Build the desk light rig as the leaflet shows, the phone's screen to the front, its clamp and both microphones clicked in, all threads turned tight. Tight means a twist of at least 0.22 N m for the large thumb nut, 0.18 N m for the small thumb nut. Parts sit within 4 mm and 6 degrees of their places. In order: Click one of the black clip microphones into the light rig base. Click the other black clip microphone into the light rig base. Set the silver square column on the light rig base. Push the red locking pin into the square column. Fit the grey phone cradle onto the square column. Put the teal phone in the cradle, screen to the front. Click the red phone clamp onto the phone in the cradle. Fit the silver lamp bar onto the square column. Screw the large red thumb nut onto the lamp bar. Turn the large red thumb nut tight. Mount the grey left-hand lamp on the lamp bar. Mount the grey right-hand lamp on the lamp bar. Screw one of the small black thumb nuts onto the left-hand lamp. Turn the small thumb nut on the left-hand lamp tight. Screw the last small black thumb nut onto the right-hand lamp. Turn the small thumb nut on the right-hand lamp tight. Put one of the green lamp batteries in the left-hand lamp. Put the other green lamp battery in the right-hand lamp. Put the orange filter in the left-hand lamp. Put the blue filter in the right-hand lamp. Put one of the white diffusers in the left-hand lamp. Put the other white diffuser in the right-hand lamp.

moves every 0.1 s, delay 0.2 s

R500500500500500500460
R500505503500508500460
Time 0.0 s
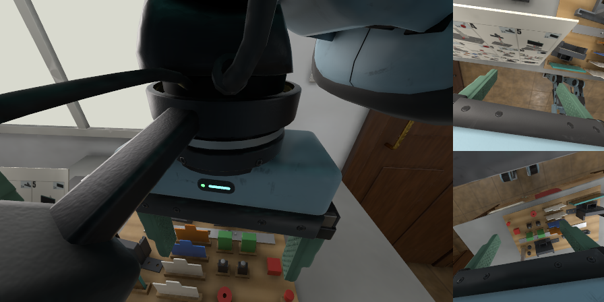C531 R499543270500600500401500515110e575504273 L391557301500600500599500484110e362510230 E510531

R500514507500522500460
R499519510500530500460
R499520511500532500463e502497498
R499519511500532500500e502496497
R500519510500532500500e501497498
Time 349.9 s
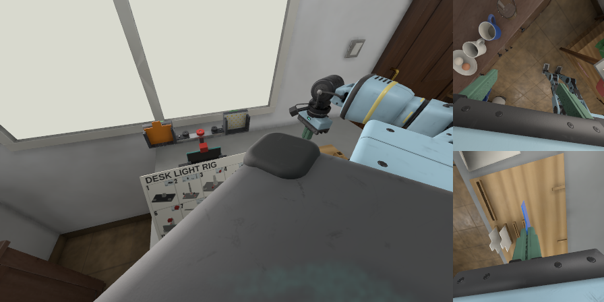C543 R573603375499600499472500596001e619548310 L361559192500600500566500575110e406510129 E451543

R461469511500500499500e479499533
R460469511
R460468512
R461469511
R461468511
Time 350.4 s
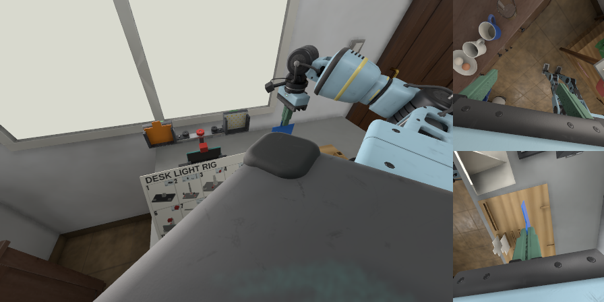C543 R551585382500600499472500596001e608547328 L360559192500600500566500575110e405510130 E451543

R460468511
R460469511
R460470511501500500500
R458478511
R458486512e461489519
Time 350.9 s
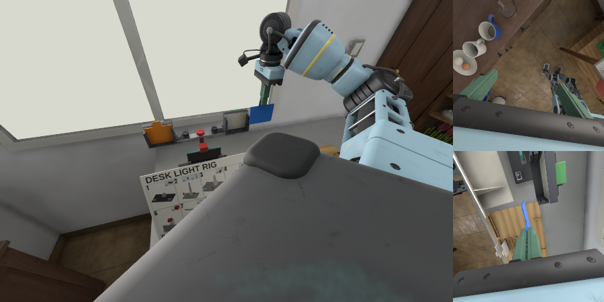C543 R529567387499600499472501596001e589544345 L361559192500600500566500575110e405510130 E451543

R465493510e469490513
R474498507
R484501505
R490502503
hold
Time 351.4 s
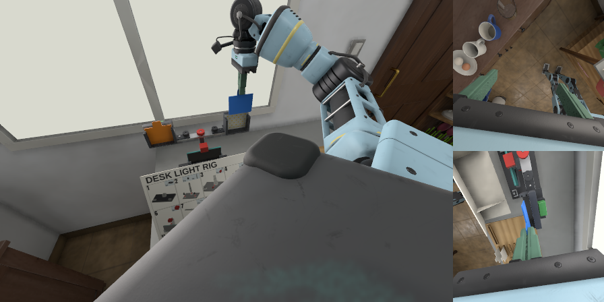C543 R510562392500600500472500596001e571539354 L361559192500600500566500575110e406510129 E451543

hold
hold
hold
R500506500501500500500
R500511500502500501500
R501510501
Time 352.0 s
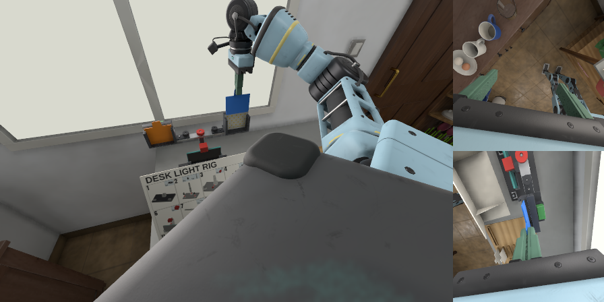C543 R509562393499600500472500596001e568539354 L361559192500600500566500575110e405510129 E451543

R500507501
R500506500
R500505500
hold
hold
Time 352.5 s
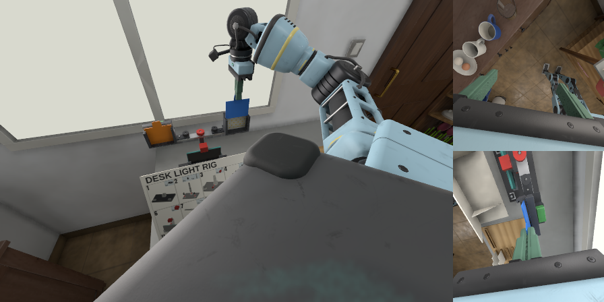C543 R509567393499600502472498596001e570541354 L361559192500600500566500575110e405510129 E451543

hold
R500509500
R500518500
R500522500
R499521500
R500520500
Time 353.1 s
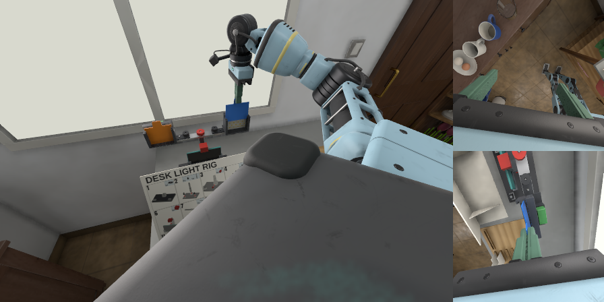C543 R509571393499600502472498596001e572542353 L361559192500600500566500575110e405510130 E451543

R500517500
R500513500
R500508500
R500504500
hold
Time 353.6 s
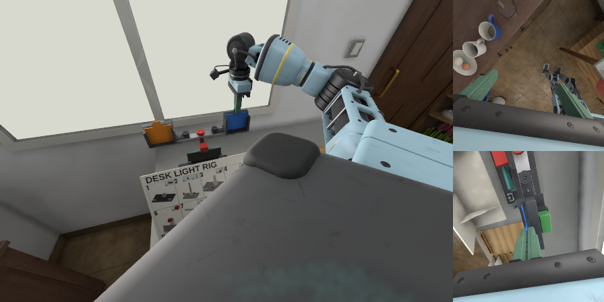C543 R509581393499600502472498596001e573545353 L361559192500600500566500575110e405510129 E451543

hold
R500501500500500500513
hold
R500500500
hold
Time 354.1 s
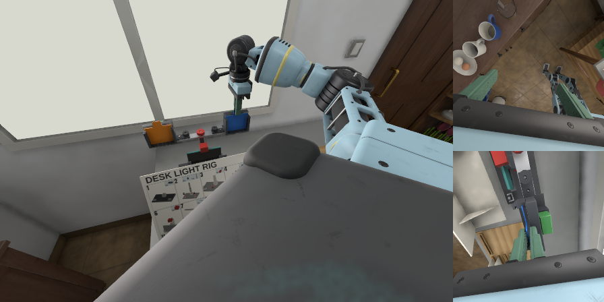C543 R509582393499600502472498596014e574545353 L361559192500600500566500575110e405510129 E451543

hold
hold
R503485499
R509473497
R525481491
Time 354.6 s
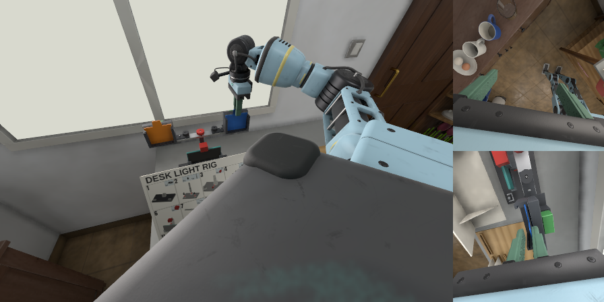C543 R509582393499600502472498596014e574545353 L361559192500600500566500575110e405510129 E451543

R540498486
R546512485
R544520485499500500500
R542523486
R542524486499500499516
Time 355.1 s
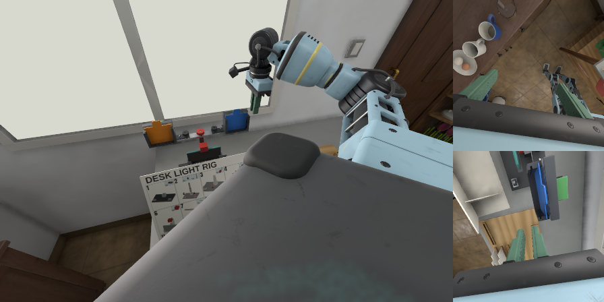C543 R526578387498600502472498596014e587545346 L361559192500600500566500575110e405510129 E451543

R542525485e533503469
R542524485e530505468
R542524486e528504467
R542523486
R542524486
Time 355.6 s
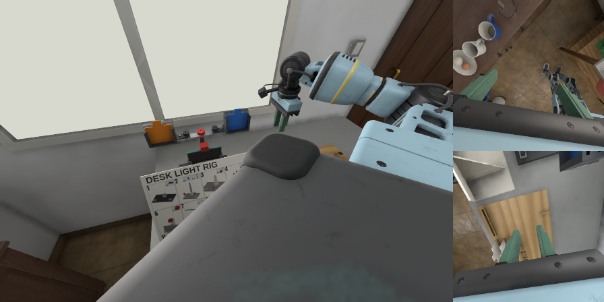C543 R551592379499600501472499596030e607546329 L361558192500600500566500575110e406510129 E451543

R542525486499499500500
R541524485e517502467
R541524485e515503467
R542524484e513502468
R541523483500500499500e511501469
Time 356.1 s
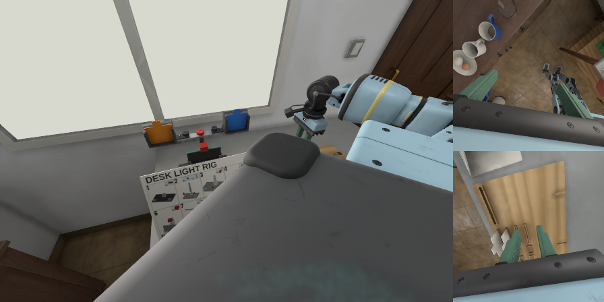C543 R573606372499600500471499596030e619547311 L361559192500600500566500575110e405510129 E451543

R540523480e509501469
R539524479e507501469
R536523478e506502471
R533521478e505503473
R526517482e503502479
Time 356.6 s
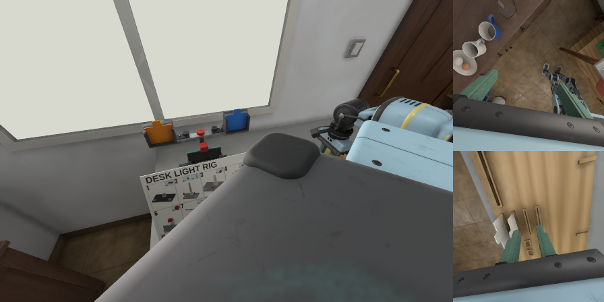C543 R596619361500600500471500596030e625547293 L361558192500600500566500575110e406510129 E451543

R518513486499500499500e501502486
R511508491
R507504495500500500500
R504502498
hold
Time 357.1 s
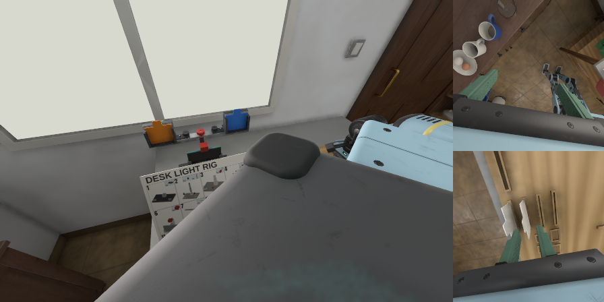C543 R607626353500600500471500596030e626548282 L361558192500600500566500575110e406510129 E451543

R500500500
hold
R500501500
R500509499
R499518499500501501500
R500518500
R500513500
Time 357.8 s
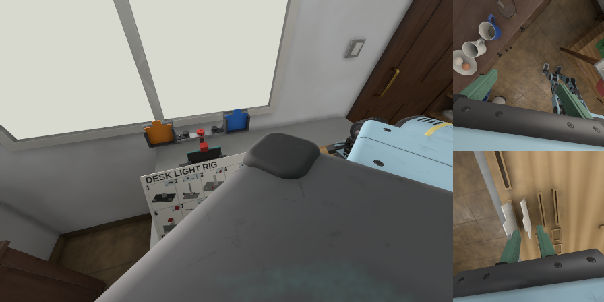C543 R608628353500600500471500596030e626549282 L361558192500600500566500575110e406510129 E451543

R499509500
R500506500
R500504500e500505500
hold
hold
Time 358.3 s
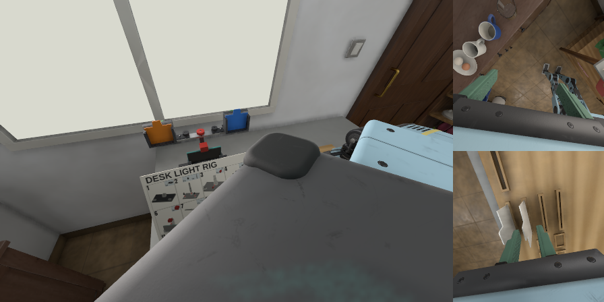C543 R607635353499600500472500596030e626551284 L361558192500600500566500575110e406510129 E451543

R501500500500500500470
hold
hold
hold
hold
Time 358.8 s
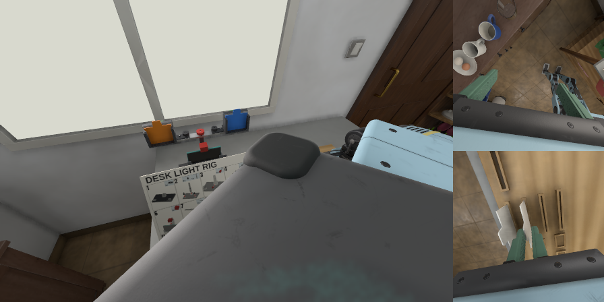C543 R607636353499600500472500596006e626552284 L361559192500600500566500575110e405510129 E451543

hold
R498482501
R493465505e501488498
R480466514e499492511
R467474523e497496526
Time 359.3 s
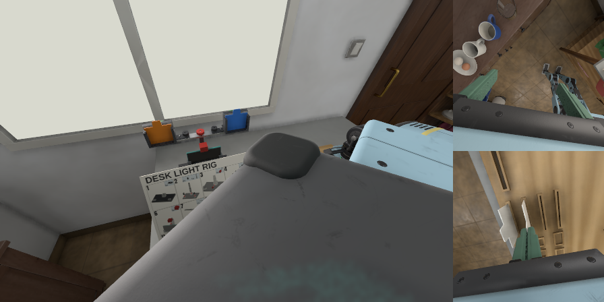C543 R607631354499600500472500596001e626551283 L361558192500600500566500575110e405510129 E451543

R460479526e494497534
R459479526e492498535
R457479523e491499535
R455479520e489500535
R455479518500499500500e487500536
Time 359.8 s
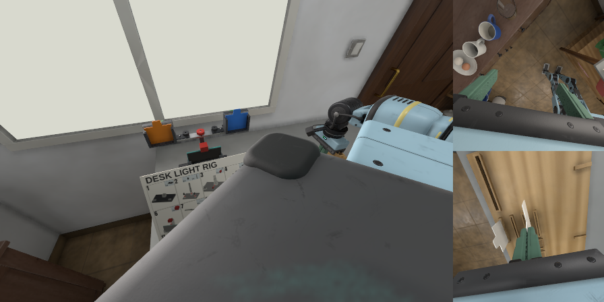C543 R588616365499600500472500596001e624547296 L361558192500600500566500575110e406510129 E451543

R455480516e485500535
R454479514e484499533
R453480511e481499534
R453479508e479500534
R452479505
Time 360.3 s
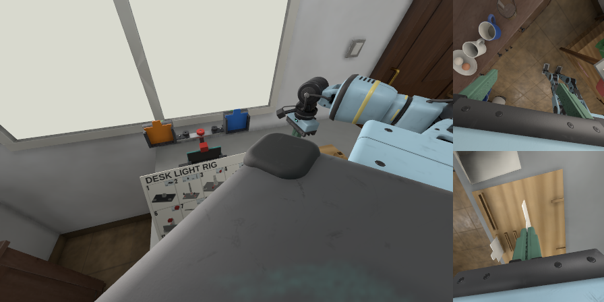C543 R562605374499600500471500596001e616547315 L361558192500600500566500575110e406510129 E451543

R452479503
R452480501
R452479500
R452479498
R452479496
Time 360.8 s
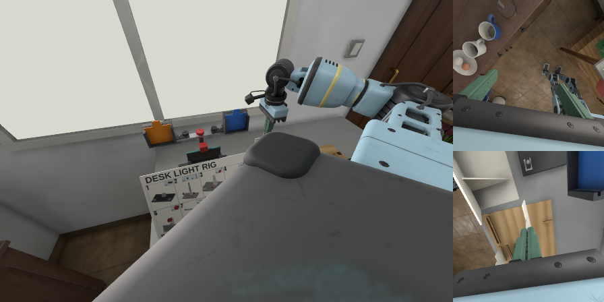C543 R535593376499600500471500596001e602547334 L360559192500600500566500575110e405510130 E451543

R452479496
R452480496500499500500
R452479496
R452479496
R452479496
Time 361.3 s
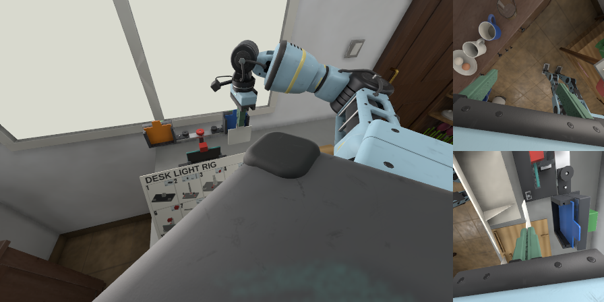C543 R508582374500600500470500595001e582545349 L360559192500600500566500575110e405510130 E451543

R452480496e454487514
R451479496
R452479496501500500500
R452478495e453481502
R452480495e453477498
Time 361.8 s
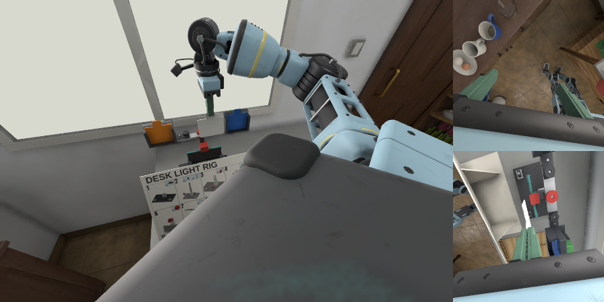C543 R482569370500600499470500595001e558539357 L361558192500600500566500575110e406510129 E451543

R452479496e454473494
R452483497e452477491
R451483496
R451486496
R454491496501499500500
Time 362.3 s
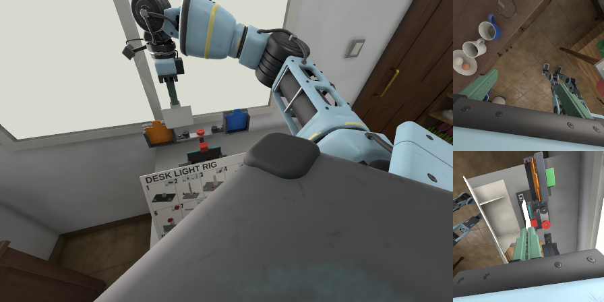C543 R455559368500600500470500595001e530527355 L361559192500600500566500575110e405510130 E451543

R468501497
R484510499
R496513501500500500500
R500510501
R500506501
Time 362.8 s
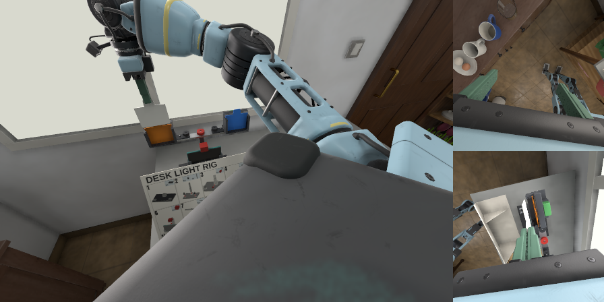C543 R437558366501600500469500595001e510524348 L360559192500600500566500575110e405510130 E451543

hold
hold
hold
R501500500
hold
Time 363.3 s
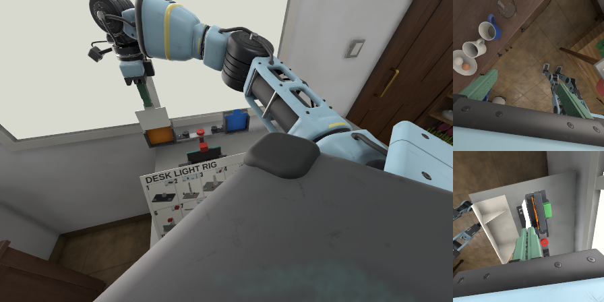C543 R437560367500600500469500595001e510526349 L360559192500600500566500575110e405510130 E451543

R500502502
R499506506499500501500
R499509507
R499509504499499501500
R499507501
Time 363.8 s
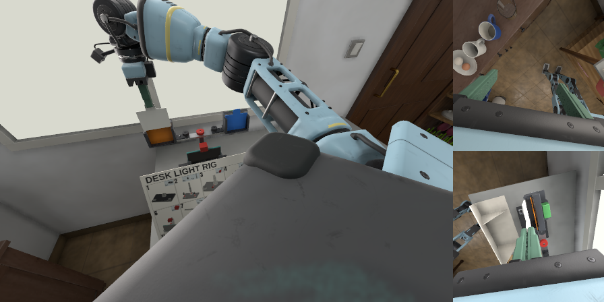C543 R437562368500600499469501595001e510526349 L360559192500600500566500575110e405510130 E451543

R500505500
R501504500
hold
hold
hold
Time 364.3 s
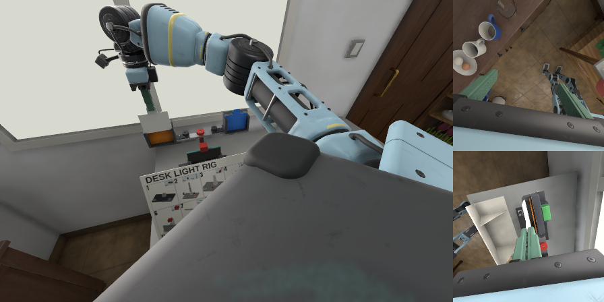C543 R437565369499600499468501595001e510528350 L360559192500600500566500575110e405510130 E451543

R500509499
R500518499501500500500
R500522499502500500500
R500520499502500501500
R500517499
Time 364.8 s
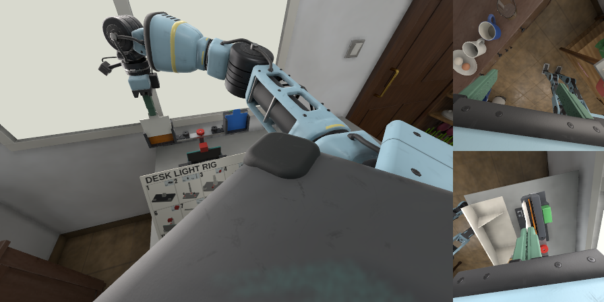C543 R437571368499600500468500595001e511530350 L360559192500600500566500575110e405510130 E451543

R500513499
R500510499
R500508500
R499506500
R500505500
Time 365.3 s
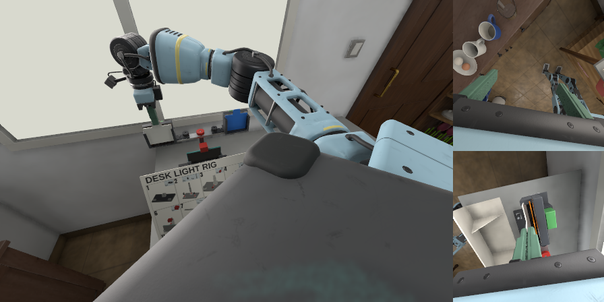C543 R437579368498600501469498595001e513534352 L360559192500600500566500575110e405510130 E451543

R500503500
hold
hold
hold
R500500500500500500510
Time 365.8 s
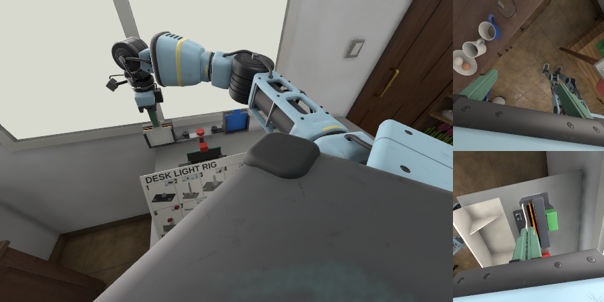C543 R437580368498600501469498595001e513535352 L360559192500600500566500575110e405510130 E451543

R500500500500500500507
hold
hold
hold
hold
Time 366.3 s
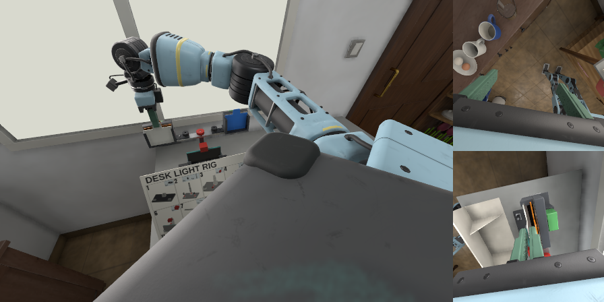C543 R437580368498600501469498595006e513535352 L360559192500600500566500575110e405510130 E451543

R507490500
R517481500
R533489501
R547505501
R552514501
R551515501499501499500e552507507
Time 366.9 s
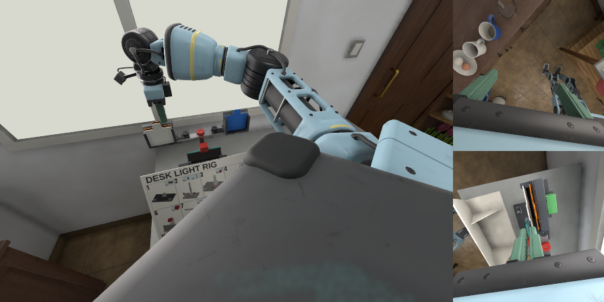C543 R448576369498600502469498595006e521534355 L360559192500600500566500575110e405510130 E451543

R551515500e551506503
R551516500499500500524
R551515500
R551516500
R551516501
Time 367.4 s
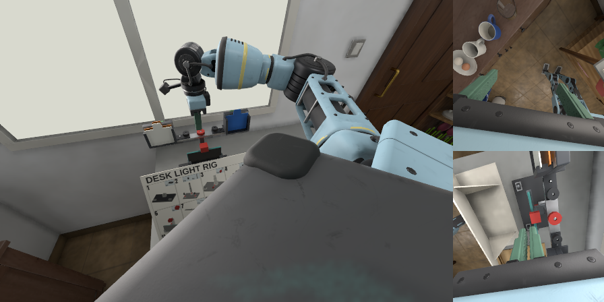C543 R476584369498600501469498595014e551538358 L361558192500600500566500575110e406510129 E451543

R551515501500501499500
R550514501
R550515501499500499500
R551515501
R551515500
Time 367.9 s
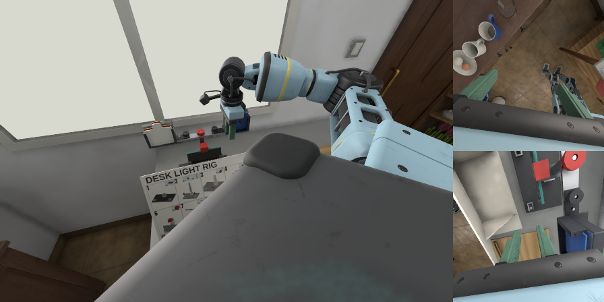C543 R504593370498600501470498595030e578544351 L361558192500600500566500575110e405510129 E451543

R550515500
R550515501
R551515500e532507469
R551515499500501499500
R550515498
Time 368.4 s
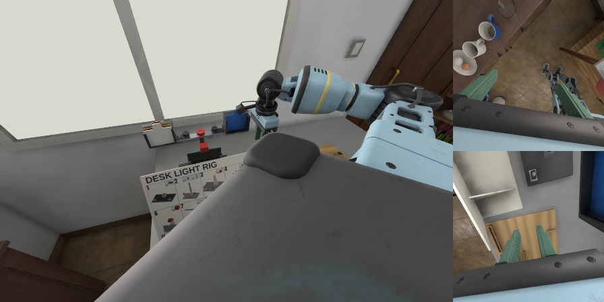C543 R533601371499600501470499595030e600548336 L361558192500600500566500575110e405510129 E451543

R550516496
R550515494e523504463
R550515491e521504462
R549515488e518503462
R549515485499501500500e516501461
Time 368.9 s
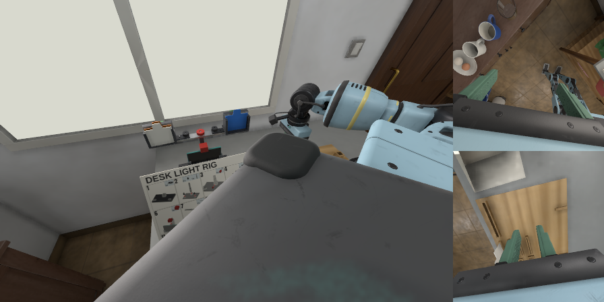C543 R561610368499600501471499596030e616550316 L361559192500600500566500575110e406510129 E451543

R547515482e513501461
R546515480e511501460
R545515477500500499500e509500460
R543515474e507499460
R541515472e505500460
